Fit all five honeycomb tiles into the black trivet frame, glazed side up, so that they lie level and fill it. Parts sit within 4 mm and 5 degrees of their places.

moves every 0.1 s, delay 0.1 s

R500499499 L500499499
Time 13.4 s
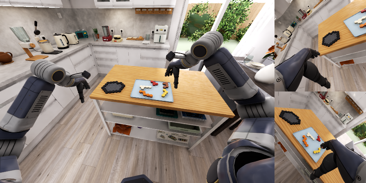C541 R548573362500600500485500599096t515488623i521606624m504606625r487607622l472604602e606566302 L424591354500600500515500401096t515512623i521394624m504394625r487393622l472396602e387586279 E491541

B502499498
B508498492
B517495483
B526493475
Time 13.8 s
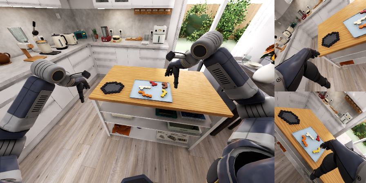C541 R548572363500600500485500599096t515488623i521606624m504606625r487607622l472604602e606566303 L424591355500600500515500401096t515512623i521394624m504394625r487393622l472396602e387586279 E491541

L502502503 B533490468
B539488461
B545486455
B549485451
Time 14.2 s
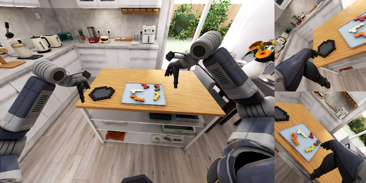C541 R548573363500600500485500599096t515488623i521606624m504606625r487607622l472604602e605566301 L424591355500600500515500401096t515512623i521394624m504394625r487393622l472396602e387586275 E491541

B551484449
B553483447
R501500498 B554482446
B552483447
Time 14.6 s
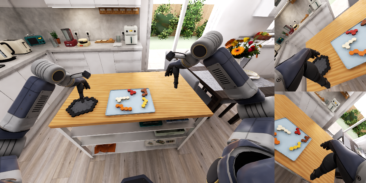C541 R548573363500600500485500599096t515488623i521606624m504606625r487607622l472604602e605566301 L424591354500600500515500401096t515512623i521394624m504394625r487393622l472396602e387586274 E491541

B550484450
B546486454
B541487459
B535489464
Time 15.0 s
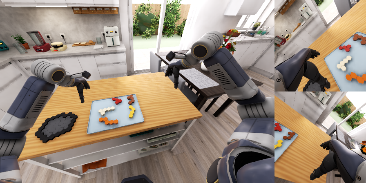C541 R548573362500600500485500599096t515488623i521606624m504606625r487607622l472604602e605566300 L424591354500600499515499401096t515512623i521394624m504394625r487393622l472396602e386586274 E491541

B529492471
B521494479
B513496487
hold
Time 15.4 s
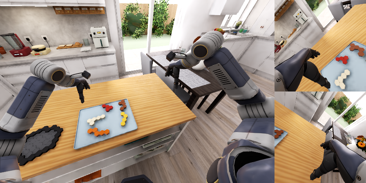C542 R548573362500600500485500599096t515488623i521606624m504606625r487607622l472604602e606566300 L424591354500600499515499401096t515512623i521394624m504394625r487393622l472396602e387586277 E491541

hold
hold
hold
hold
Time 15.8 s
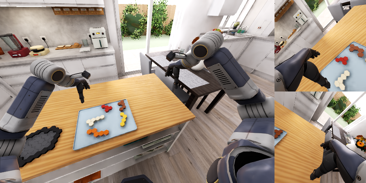C541 R548573362500600500485500599096t515488623i521606624m504606625r487607622l472604602e607566302 L424591354500600500515500401096t515512623i521394624m504394625r487393622l472396602e388586280 E491541

hold
hold
hold
hold
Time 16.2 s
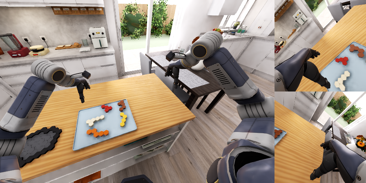C541 R547573362500600500485500599096t515488623i521606624m504606625r487607622l472604602e606566301 L424591354500600500515500401096t515512623i521394624m504394625r487393622l472396602e387586279 E491541

hold
E503501
E520504
E550509
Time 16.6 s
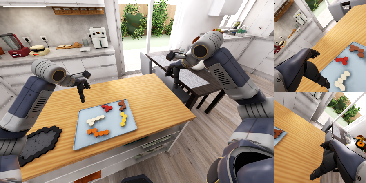C541 R549573362500600500486500599096t515488623i521606624m504606625r487607622l472604602e607566301 L425591355500600500514500401096t515512623i521394624m504394625r487393622l472396602e388586280 E492541

E584516
E610521
E622524
E617522
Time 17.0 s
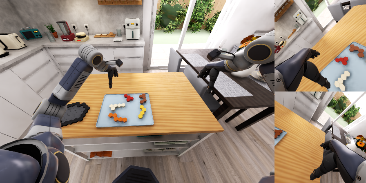C545 R590572337500600500521500598096t515488623i521606624m504606625r487607622l472604602e624565260 L472590374500600500479500402096t515512623i521394624m504394625r487393622l472396602e411585317 E512545

E595518
E560512
hold
hold
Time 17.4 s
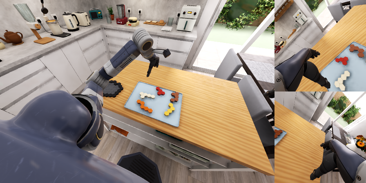C550 R622571296500600500557500582096t515488623i521606624m504606625r487607622l472604602e624564212 L526589375500600500443500418096t515512623i521394624m504394625r487393622l472396602e449584345 E534549

hold
hold
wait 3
Li499500500m500505500r500501500
Li497500500m500529496r500518501l500505503
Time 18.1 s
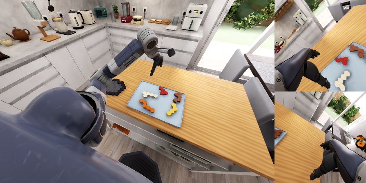C550 R624571294500600500558500581096t515488623i521606624m504606625r487607622l472604602e623564209 L530589374500600500442500419096t515512623i521394624m504395625r487393622l472396602e451584346 E535550

Li496500500m501553477r500547490l503533506
Li495500500m502553460r502563461l507560489
Lm502532455r503545450l507558460
Lm501511471r502519457l502530455
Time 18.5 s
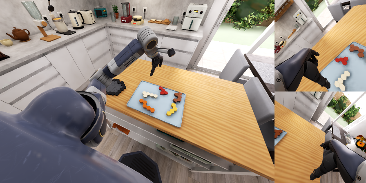C550 R624571294500600500558500581096t515488623i521606624m504606625r487607622l472604602e623564209 L530589374500600500442500419073t515512623i516395624m506454587r489458587l478456592e451584346 E535550

Lm500501489r501502480l501506469
Lm500500497l500498490
Lr500500497l501499496
Ll501500498
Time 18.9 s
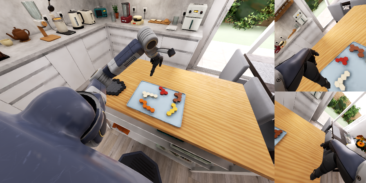C550 R624571294500600500558500581096t515488623i521606624m504606625r487607622l472604602e623564209 L530589374500600500442500419072t515512623i515395624m506456575r490460567l478461561e451584346 E535550

Lr500500499
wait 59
L497509496500502500500t500495502i500510502
L493521493500505500500t500488502
L489537490500508500500t500489501i500509501
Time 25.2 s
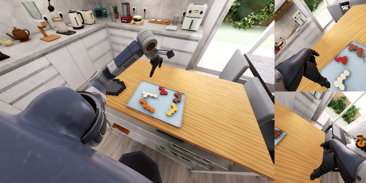C550 R624571294500600500558500581096t515488623i521606624m504606625r487607622l472604602e623564209 L529592373500600500440499420067t515510624i515400625m506456575r490460566l479461560e450585345 E535550

L486548487501510499500t500490500i500505500e476538475
L484555485500511499500t500498500i500504500e473541467
L484555485500512500500i500501500e476540463
L485551485500511500500t500494501i500508501m500500498r500500499l500500499e481535462
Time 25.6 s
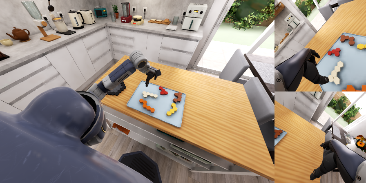C550 R624571294500600500558500581096t515488623i521606624m504606625r487607622l472604602e623564209 L523613368500600500428500430053t515499625i515408625m506456575r490460566l479461560e441600335 E535550

L487544487500510500500t500498500i500502500m500500499r500499500e485529464
L491532490500507499500t500495500i500506500e490519473
L494521494500504499500t500486500i501515500m500500497r500499498l500499498
L497510497501502500500t500499500i500501500m500500501r499500500l500500501
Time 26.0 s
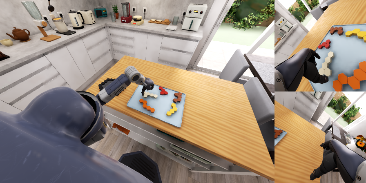C550 R624571294500600500558500581096t515488623i521606624m504606625r487607622l472604602e623564209 L519630364501600500420501440046t515495625i515413626m506456574r490459566l479461559e434613320 E535550

Lt500504499i500493499r500501501l500500501
hold
hold
hold
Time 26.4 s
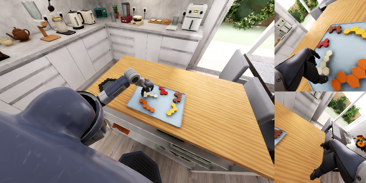C550 R624571294500600500558500581096t515488623i521606624m504606625r487607622l472604602e623564209 L518632363501600501419501441048t515496624i515410625m506456574r490460566l479461560e433615318 E535550

Lt500501500
L498499499
hold
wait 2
L498505499
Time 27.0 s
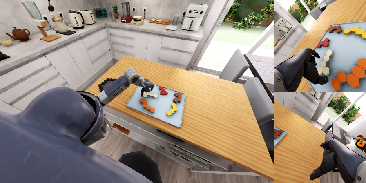C550 R624571294500600500558500581096t515488623i521606624m504606625r487607622l472604602e623564209 L518632363501600501419501441050t515497624i515409625m506456575r490460566l479461560e433615318 E535550

L498511499
L498513499
L499512500
L499509500
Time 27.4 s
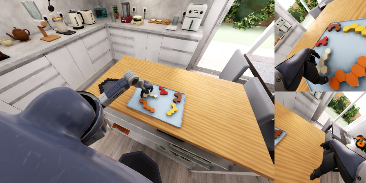C550 R624571294500600500558500581096t515488623i521606624m504606625r487607622l472604602e623564209 L517636363501600501419501441050t515497624i515409625m506456575r490460566l479461560e433617315 E535550

L499505499
L499502499
L499501499
hold
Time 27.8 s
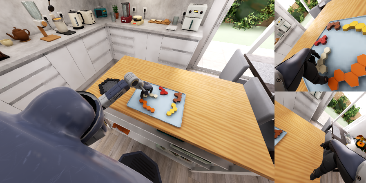C550 R624571294500600500558500581096t515488623i521606624m504606625r487607622l472604602e623564209 L517639363501600501419501441050t515497624i515409625m506456575r490460566l479461560e433618313 E535550

L500500500
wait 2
L499499499
hold
Lt500495500i500506500
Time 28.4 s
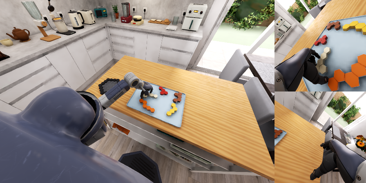C550 R624571294500600500558500581096t515488623i521606624m504606625r487607622l472604602e623564209 L517639363501600501419501441050t515497624i515409625m506456575r490460566l479461560e433618313 E535550

L500500500i500507500
Lt500495500i500507500
Lt500495500i500502500
L500499499t500495500
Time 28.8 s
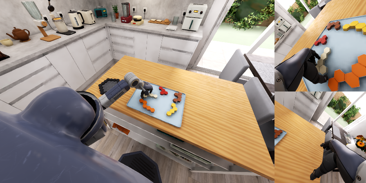C550 R624571294500600500558500581096t515488623i521606624m504606625r487607622l472604602e623564209 L518639363501600501419501441041t515492624i515416625m506456575r490460566l479461560e433618313 E535550

hold
Lt500496500
Lt500497500i500505500
Lt501489499i501514499m500500497r500499498l500500498
Lt501481498i501522498r500500497l501500497
L499498500t501479497i502522497m500500497r500500497
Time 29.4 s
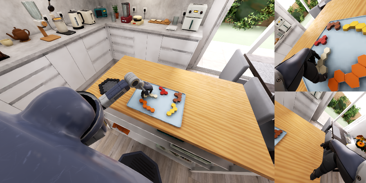C550 R624571294500600500558500581096t515488623i521606624m504606625r487607622l472604602e623564209 L518639363501600501419501441036t515488624i515418625m506456574r490460566l478461559e433618313 E535550

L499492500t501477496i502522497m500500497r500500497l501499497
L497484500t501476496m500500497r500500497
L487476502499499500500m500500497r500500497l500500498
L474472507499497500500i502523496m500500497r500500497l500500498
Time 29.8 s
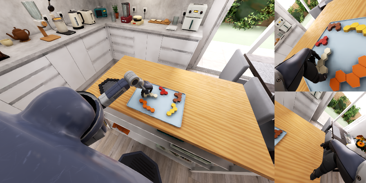C550 R624571294500600500558500581096t515488623i521606624m504606625r487607622l472604602e623564209 L517634364501600501419501441035t515487624i516419625m506456569r490460561l479460555e432616316 E535550

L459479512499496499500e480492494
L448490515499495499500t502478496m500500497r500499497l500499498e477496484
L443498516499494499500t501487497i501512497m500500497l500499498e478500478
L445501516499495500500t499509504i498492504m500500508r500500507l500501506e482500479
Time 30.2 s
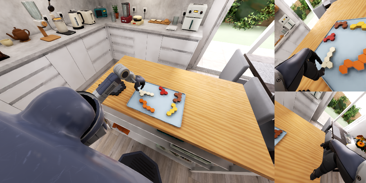C550 R624571294500600500558500581096t515488623i521606624m504606625r487607622l472604602e623564209 L501627369502600499423501436003t516466621i517441622m506456566r490460559l479460553e425614312 E535550

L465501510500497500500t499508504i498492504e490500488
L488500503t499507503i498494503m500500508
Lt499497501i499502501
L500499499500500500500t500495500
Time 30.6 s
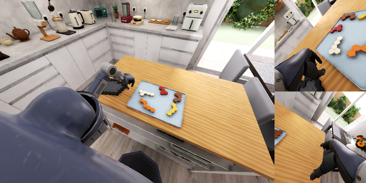C550 R624570294500600500558500581096t515488623i521606624m504606625r487607622l472604602e624563209 L486627373503600499426501433010t515471624i516436625m506456574r491460566l479461559e421614306 E535550

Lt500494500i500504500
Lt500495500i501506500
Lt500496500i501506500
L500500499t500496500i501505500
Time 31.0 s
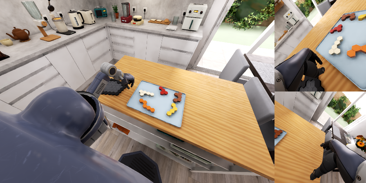C550 R624570294500600500558500581096t515488623i521606624m504606625r487607622l472604602e624563209 L486627373503600499426501433000t515464624i516441626m506456574r490460566l479461559e420614306 E535550

Li500505500
L503499499500497500500t500510500i499490500
L508499498500492500500t500520500i499480499
L515499497500485500500t500519500
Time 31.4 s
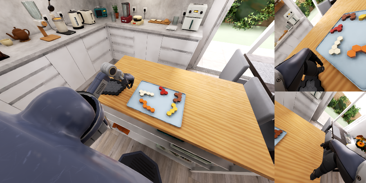C550 R624570294500600500558500581096t515488623i521606624m504606625r487607622l472604602e624563209 L487627373503600499427501431000t515463624i516444626m506456574r490460566l479461559e421614306 E535550

L522499496501477501500
L527498496501473501500
L529498496501471500500
L529498495500470500500
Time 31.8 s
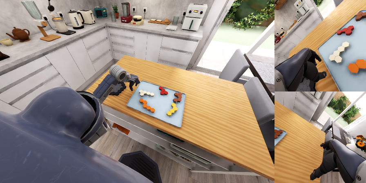C550 R624570294500600500558500581096t515488623i521606624m504606625r487607622l472604602e624563209 L496627372502600500451501413026t515481624i515425625m506456574r490460566l479461559e427616310 E535550

L528498495500470501500e532495531
L526498497500472501500e534492531
L524498497500475500500e535492526
L519498497500480500500
